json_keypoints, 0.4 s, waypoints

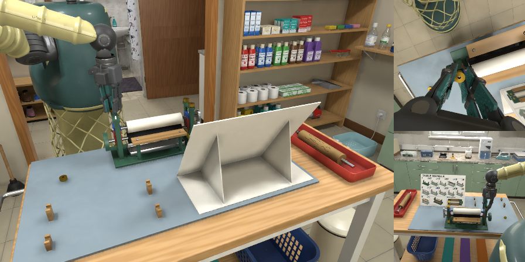R 589 -95 1068, 0 0 -100, 79 61 0, 20. Base. Camera 1475 -446 1439, -68 57 -46, 64 77 0
{"arm": {"points": [589.8, -95.4, 1188.1, 573.5, -107.8, 1068.2, 605.3, -83.1, 1068.1]}, "base": [0.0, 0.0, 0.000]}

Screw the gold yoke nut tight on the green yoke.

{"arm": {"points": [589.2, -95.8, 1187.8, 570.2, -92.8, 1067.9, 606.9, -100.7, 1067.8]}}
